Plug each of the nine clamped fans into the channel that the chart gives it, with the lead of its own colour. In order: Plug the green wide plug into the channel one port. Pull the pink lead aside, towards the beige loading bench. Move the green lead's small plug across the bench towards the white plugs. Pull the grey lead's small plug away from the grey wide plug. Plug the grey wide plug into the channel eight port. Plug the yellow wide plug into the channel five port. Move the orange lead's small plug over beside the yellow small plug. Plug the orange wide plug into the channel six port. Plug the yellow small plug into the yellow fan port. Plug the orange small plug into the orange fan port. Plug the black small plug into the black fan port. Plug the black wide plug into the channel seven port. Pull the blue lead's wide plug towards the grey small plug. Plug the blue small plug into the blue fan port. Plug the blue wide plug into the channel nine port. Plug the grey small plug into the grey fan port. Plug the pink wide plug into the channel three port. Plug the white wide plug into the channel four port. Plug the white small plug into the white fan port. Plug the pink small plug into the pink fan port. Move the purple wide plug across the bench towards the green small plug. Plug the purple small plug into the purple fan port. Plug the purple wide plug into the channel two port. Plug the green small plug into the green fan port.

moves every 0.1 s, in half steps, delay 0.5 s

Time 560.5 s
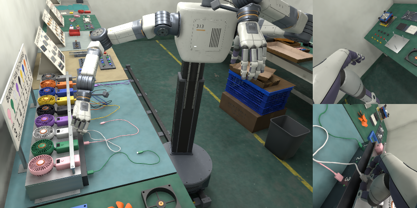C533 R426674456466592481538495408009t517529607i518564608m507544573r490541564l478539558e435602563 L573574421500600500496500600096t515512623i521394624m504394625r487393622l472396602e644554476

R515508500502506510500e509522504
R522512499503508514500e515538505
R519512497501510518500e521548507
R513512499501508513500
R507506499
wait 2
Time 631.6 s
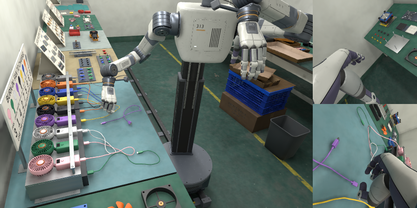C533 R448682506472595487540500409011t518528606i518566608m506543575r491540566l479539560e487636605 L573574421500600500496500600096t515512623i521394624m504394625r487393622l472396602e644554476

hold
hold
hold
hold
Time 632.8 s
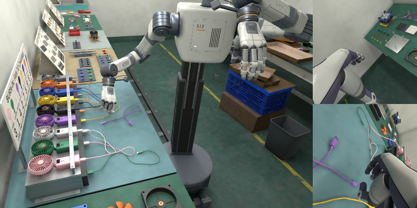C533 R448682506472595487540500409011t518528606i518566608m506543575r491540566l479539560e487636605 L573574421500600500496500600096t515512623i521394624m504394625r487393622l472396602e644554476

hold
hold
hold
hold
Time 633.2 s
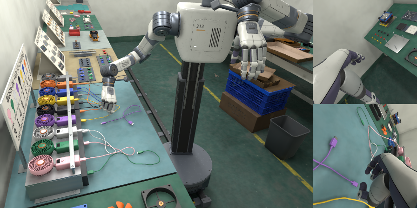C533 R448682506472595487540500409011t518528606i518566608m506543575r491540566l479539560e487636605 L573574421500600500496500600096t515512623i521394624m504394625r487393622l472396602e644554476

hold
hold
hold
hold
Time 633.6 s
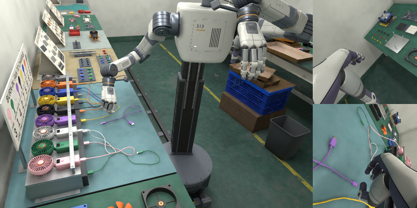C533 R448682506472595487540500409011t518528606i518566608m506543575r491540566l479539560e487636605 L573574421500600500496500600096t515512623i521394624m504394625r487393622l472396602e644554476

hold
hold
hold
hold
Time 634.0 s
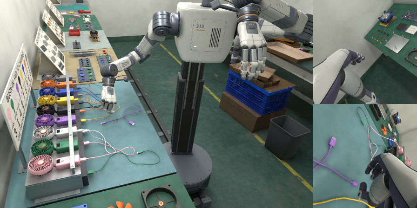C533 R448682506472595487540500409011t518528606i518566608m506543575r491540566l479539560e487636605 L573574421500600500496500600096t515512623i521394624m504394625r487393622l472396602e644554476

R493516497499498502500
R487534494499494502500
R482548490501490503500
R481554489501488503500
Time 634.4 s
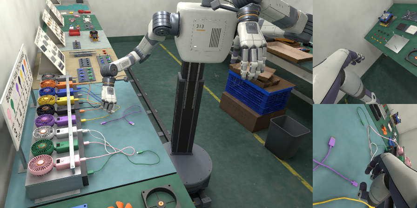C533 R448682506472595487540500409011t518528606i518566608m506543575r491540566l479539560e487636605 L573574421500600500496500600096t515512623i521394624m504394625r487393622l472396602e644554476

R481554488499490502500
R482554490499492502500
R488544493
R493536497
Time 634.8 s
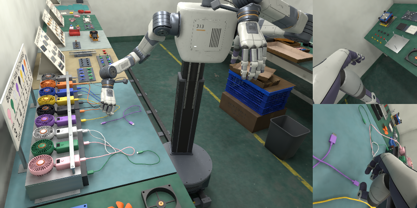C533 R447686506472595486543500409011t518528606i518566608m506543575r491540566l479539560e486636604 L573574421500600500496500600096t515512623i521394624m504394625r487393622l472396602e644554476

R496520498
hold
hold
Ri499500502
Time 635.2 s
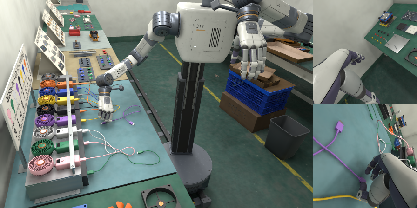C533 R443696503471595485548500412011t518528606i518566608m506543575r491540566l479539560e483638601 L573574421500600500496500600096t515512623i521394624m504394625r487393622l472396602e644554476

hold
Rt500505501i500496502
R497506501i500496501
R496508500i500496501
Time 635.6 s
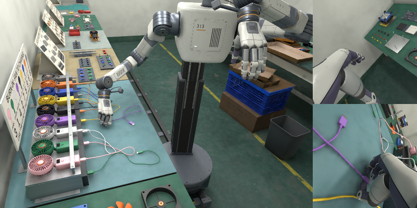C533 R443699503471594484548500412011t517529606i518565606m506543575r491540566l479539560e483638599 L573573421500600500496500600096t515512623i521394624m504394625r487393622l472396602e644554476

Ri500495501
Rt500501500
Rt500497500i500496501
Rt500496500i500495501
hold
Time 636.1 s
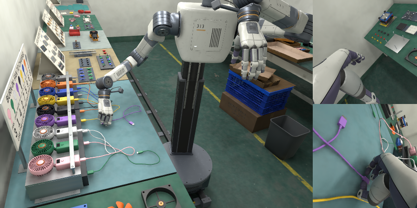C533 R443698503471594484548500413007t517532607i518564607m506543574r491540566l479539560e482639599 L573574421500600500496500600096t515512623i521394624m504394625r487393622l472396602e644554476

Ri500495501
hold
Ri500495500
hold
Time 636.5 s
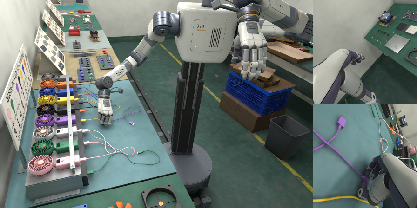C533 R443698502471594484548500413004t517533606i518561607m506543574r491540566l479539560e482639599 L573574421500600500496500600096t515512623i521394624m504394625r487393622l472396602e644554476

Ri500495500
hold
Ri500498500
Rt501505498i501496498m500500499l500500499
Rt501510496i501492496m500500497r500500497l500500497
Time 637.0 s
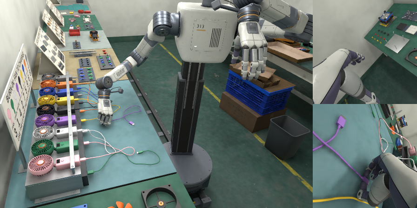C533 R443698502471594484548500412005t517530607i518558608m506543574r491540566l479539560e482639599 L573574421500600500496500600096t515512623i521394624m504394625r487393622l472396602e644554476

Rt501513494i502489494l501500497
R499506506m500500497r500500497
R498502506t501512494i502487493m500500497r499500497l501501498
R500496504m500500497l500500498
R500488504t501511494i501487493m500500497r500500497l500500498
R501478503m500500497r500501497l500500498
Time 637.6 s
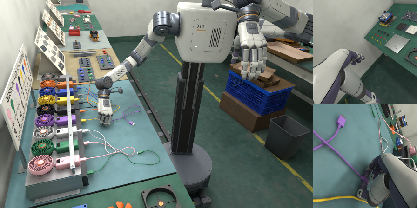C533 R443699502471594484548500412002t518532606i519556607m506543573r491540565l479539558e482639599 L573574421500600500496500600096t515512623i521394624m504394625r487393622l472396602e644554476

R499464502t501507496i499491495m500500497l500501498e499494506
R500468500t501504497i500494496m501500497r500501497l500501498
R502480501m501500497l500501498
Rm500501498r500501498
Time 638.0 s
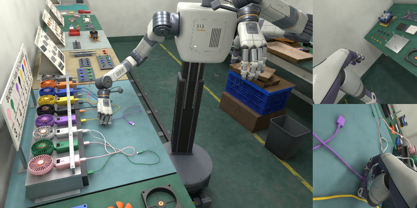C533 R442698503471594484548500412001t518534606i522556608m506543569r490540561l479540555e482638599 L573574421500600500496500600096t515512623i521394624m504394625r487393622l472396602e644554476

Rl500501499
hold
R499498497
R497480488500504500500t500505497i501493496m500501499r499501500
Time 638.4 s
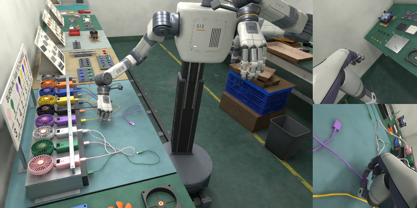C533 R442693503471595485548500412001t518533607i520556608m506543565r490541558l479540553e482637600 L573573421500600500496500600096t515512623i521394624m504394625r487393622l472396602e644554476

R493460475498506499500
R487444464499508497500
R482440455499508497500
R472444449501510498500
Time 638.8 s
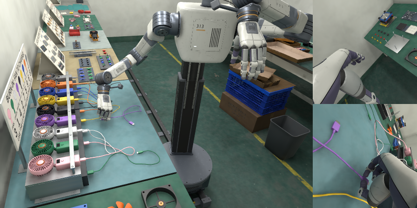C533 R442692503471595485548500412002t518533607i519556608m506544563r490542556l478542551e482637600 L573574421500600500496500600096t515512623i521394624m504394625r487393622l472396602e644554476

R463452445499512497500
R457462444500514496500
R450470443499514497500
R445480446501510498500
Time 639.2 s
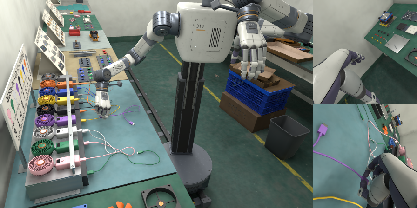C533 R441684498472595485545499411002t518533607i519556608m506545562r489543556l478542551e479637598 L573574421500600500496500600096t515512623i521394624m504394625r487393622l472396602e644554476

R444488449499508497500
R447498462
R457506475i501492496
R473506488
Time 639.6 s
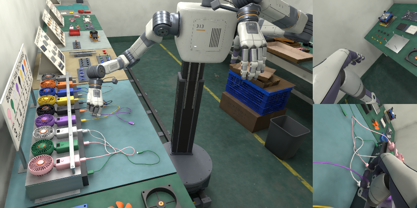C533 R434676488473595487537498407002t518533607i519556608m506545562r489543556l478542551e471637590 L573574421500600500496500600096t515512623i521394624m504394625r487393622l472396602e644554476

Ri501493496
R500500500
hold
hold
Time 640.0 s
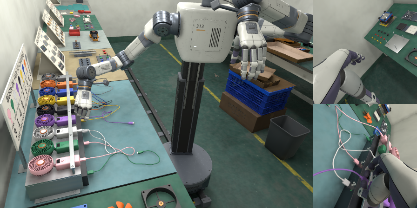C533 R423674479474596488533498406002t518533607i519556608m506545562r489543556l478542551e463637579 L573574421500600500496500600096t515512623i521394624m504394625r487393622l472396602e644554476

hold
R500502500505500502500
R501502498512498503500
R501500498514496504500
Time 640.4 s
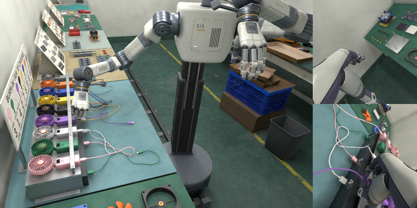C533 R421674478473596488533498406002t518533607i518556608m506545562r489543556l478542551e461636577 L573574421500600500496500600096t515512623i521394624m504394625r487393622l472396602e644554476

R499500497514496502500
R498500499
R496500498
hold
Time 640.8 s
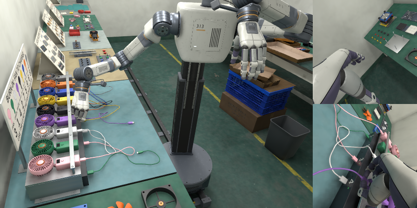C533 R421675478472596490533500406002t518533607i518556608m506545562r489543556l478542551e461636577 L573574421500600500496500600096t515512623i521394624m504394625r487393622l472396602e644554476

hold
hold
R498498499
R496498498i502492495
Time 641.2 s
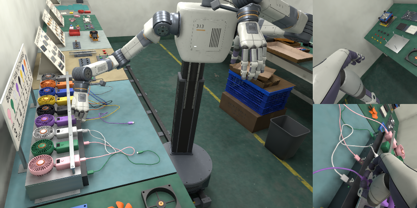C533 R421675478472596497535507407002t518533607i518556608m506545562r489543556l478542551e457633574 L573574421500600500496500600096t515512623i521394624m504394625r487393622l472396602e644554476

hold
R496500498
R496500498
hold
R496500498
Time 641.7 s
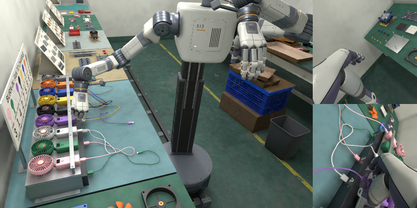C533 R421674478472596497535507407002t518533607i518556608m506545562r489543556l478542551e457633574 L573574421500600500496500600096t515512623i521394624m504394625r487393622l472396602e644554476

R496500500t499507495i501491495
Rt499509494i501490494
R497498501t500511493i502488493
R498498499t500512493i502487492
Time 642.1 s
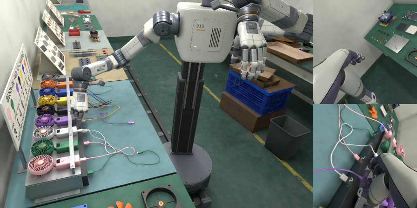C533 R420674478472596497535507407002t519533607i520556608m506545562r489543556l478542551e457633574 L573574421500600500496500600096t515512623i521394624m504394625r487393622l472396602e644554476

R497498497t500514492i503485491
Rt500515491i503485490
hold
R496500498
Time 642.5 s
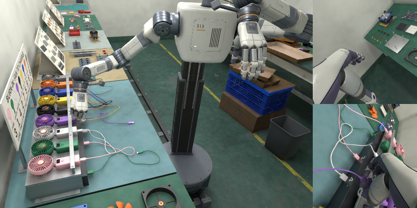C533 R420675478472596497535507407002t518533607i519556608m506545562r489543556l478542551e457633574 L573574421500600500496500600096t515512623i521394624m504394625r487393622l472396602e644554476

R496500500
hold
R494498499
hold
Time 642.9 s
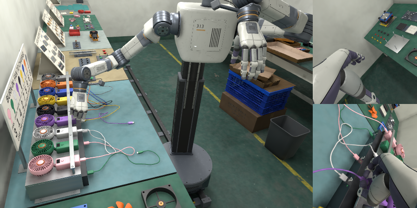C533 R420674478472596497535507407002t519533607i519555608m506545562r489543556l478542551e457633573 L573574421500600500496500600096t515512623i521394624m504394625r487393622l472396602e644554476

R493498497
hold
hold
R495500498506504496500e497500488
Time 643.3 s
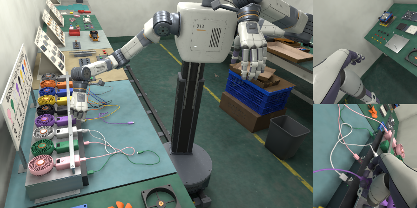C533 R420674478472596497535507407002t519533607i520555608m506545562r489543556l478542551e457633574 L573574421500600500496500600096t515512623i521394624m504394625r487393622l472396602e644554476

R496498498512506492500t499514490i502487492
R496498498516508489500
R496498498516508489500
hold
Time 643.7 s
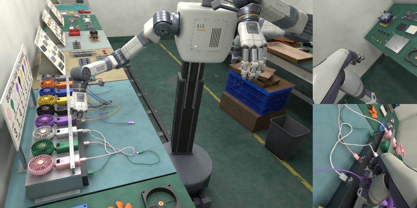C533 R420674478472596497535507407002t519533608i520555607m506545562r489543556l478542551e457633573 L573574421500600500496500600096t515512623i521394624m504394625r487393622l472396602e644554476

R495500502
R495500502
hold
R494500499
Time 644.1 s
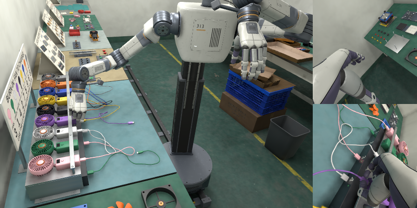C533 R420674478477597505532512406002t519533608i519555607m506545562r489543556l478542551e455632571 L573574420500600500496500600096t515512623i521394624m504394625r487393622l472396602e644554476

hold
R494500499504500502500
R494500499505500502500
R492500499500500500500
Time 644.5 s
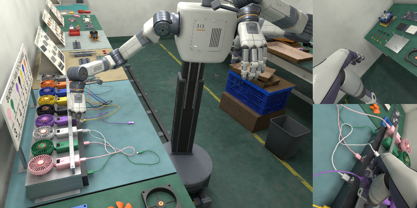C533 R420674478479597508531515406002t518533608i519556607m506545562r489543556l478542551e454631569 L573574421500600500496500600096t515512623i521394624m504394625r487393622l472396602e644554476

R491500500491502496500i503487493
R491500500493502497500
R493500501500500500500
hold
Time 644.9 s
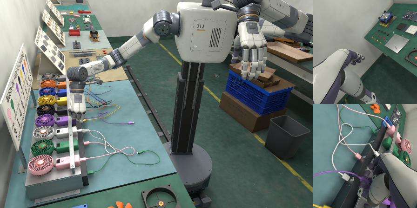C533 R420674478478597509531516406002t518533608i519555607m506545562r489543556l478542551e453631569 L573574421500600500496500600096t515512623i521394624m504394625r487393622l472396602e644554476

hold
R494500499507496503500t499516488i503486492
R494500499509492504500t500518487i504484491
R492500499498498499500
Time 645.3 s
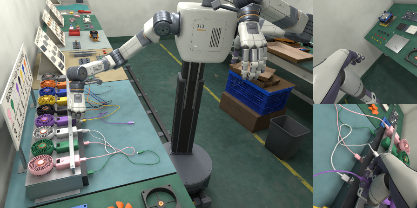C533 R420674478480598507531513406002t519533608i519555607m506545562r489543556l478542551e454632569 L573574421500600500496500600096t515512623i521394624m504394625r487393622l472396602e644554476

R491500500486506496500
R491500500494502498500t499519486i503484490
R491502500509494504500
R491502500505498502500
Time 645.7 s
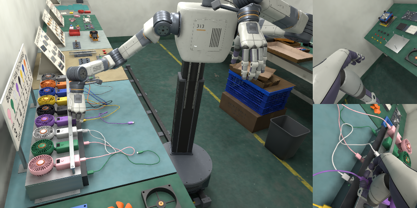C533 R420674478478597510533517407002t519533608i519555607m506545562r489543556l478542551e453631568 L573574421500600500496500600096t515512623i521394624m504394625r487393622l472396602e644554476

R492500499492506499500
R492500499492506499500
R492500499500500500500
R492500499504496502500
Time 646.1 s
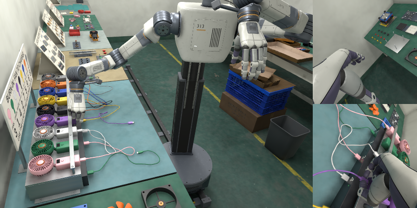C533 R420674478479598507533514407002t519533608i519555608m506545562r489543556l478542551e454631569 L573573421500600500496500600096t515512623i521394624m504394625r487393622l472396602e644554476

hold
hold
hold
R496500498
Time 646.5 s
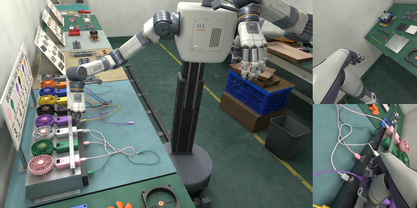C533 R419674478479598506532513406002t519533608i520556608m506545562r489543556l478542551e454631569 L573574421500600500496500600096t515512623i521394624m504394625r487393622l472396602e644554476

R498500499t499515491i501487492
R500500500t499505497i500495498
Rt500499500i499501500
R500500500t501496500i499503500
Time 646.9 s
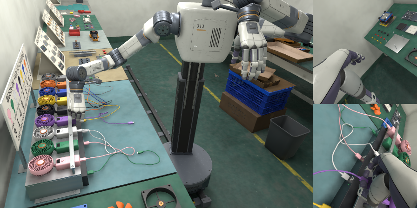C533 R419674478479597507533514407002t519533608i520556608m506545562r489543556l478542551e453631569 L573574421500600500496500600096t515512623i521394624m504394625r487393622l472396602e644554476

Rt501494500i500506500
Rt500496500i499508500m500499505r500499502l500499504
Rt499499499m500498507r500498506l500499503
Rt499501499m500498507r500499504l501498506
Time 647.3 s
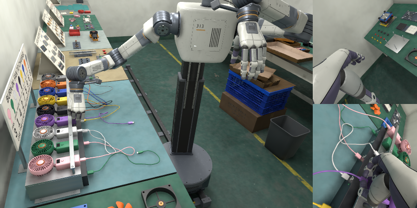C533 R419674478478597507533514407002t518533608i520556608m506545562r489543556l478542551e453631569 L573574421500600500496500600096t515512623i521394624m504394625r487393622l472396602e644554476

Rm500500506l501500503
Ri499500500m500500505r500500502l500500503
Rl500500502
Rt500501500r500500502
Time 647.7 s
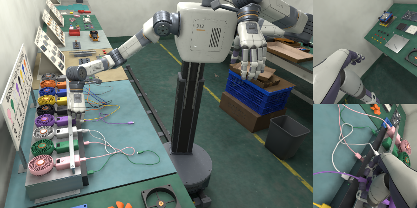C533 R419674478478597507533514407010t519528608i519563608m506544565r490542558l478541553e453631569 L573574421500600500496500600096t515512623i521394624m504394625r487393622l472396602e644554476

Rr500500502
Rr500500502l501500501
hold
Rr500500502
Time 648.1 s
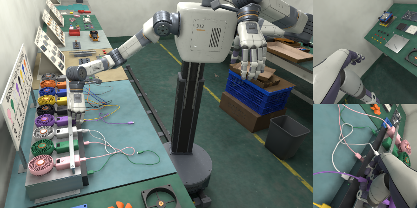C533 R419674478478597507533514407009t518529607i518564608m506543573r490541562l478540557e453631569 L573574421500600500496500600096t515512623i521394624m504394625r487393622l472396602e644554476

R504502502497500507500l500499501
R507506505488500519500r500499501
R509508510481498529500
R510508513477498533500
R510508511477498533500
R509510508477498533500
R506514507477498533500
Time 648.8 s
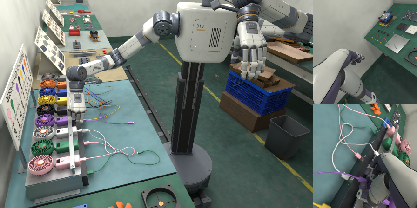C533 R419674478477597507533514407008t518530607i518564608m506543574r490541566l478539560e453631569 L573574421500600500496500600096t515512623i521394624m504394625r487393622l472396602e644554476

R505518504479498534500
R505516504482498527500
R504510502489500515500
R500504500495500507500
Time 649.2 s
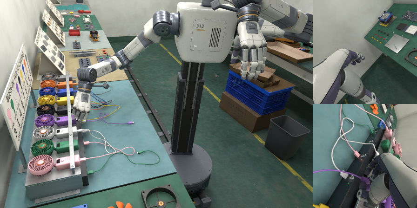C533 R420675479458591494532508406008t518530607i518564608m506543574r490540566l478539560e462636579 L573574421500600500496500600096t515512623i521394624m504394625r487393622l472396602e644554476

hold
Rt500505500i501494500
hold
Ri501494500
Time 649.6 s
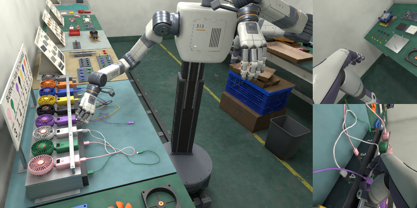C533 R421678480441578481532501405008t518530607i518564608m506543574r490540566l478539560e473641585 L573574421500600500496500600096t515512623i521394624m504394625r487393622l472396602e644554476

Ri500494500
Ri500494500
Rt500502499i501494499
Rt500503500i501494499
